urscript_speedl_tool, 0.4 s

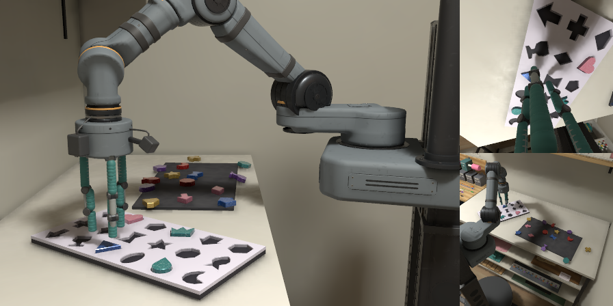R -228 317 861, -1 100 0, -46 -1 89, 46. Base. Camera 1197, 0 20 98, 100 0 0

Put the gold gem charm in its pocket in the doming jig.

speedl(in_tool([-0.131, 0.181, -0.043, 0.02, -0.01, -0.60]), a=5)
rq_move(164)
set_base([0.000, 0.000, 0.000])
